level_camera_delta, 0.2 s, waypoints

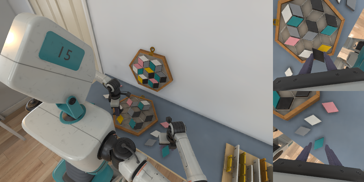R 183 779 275, 0 100 2, 100 0 -2, 59. L -129 753 521, 0 100 0, 1 0 -100, 43. Base. Camera 834, 0 72 69, 100 0 0

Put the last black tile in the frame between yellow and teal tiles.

R501508498497498500500 L535507471500493500491 B500500500
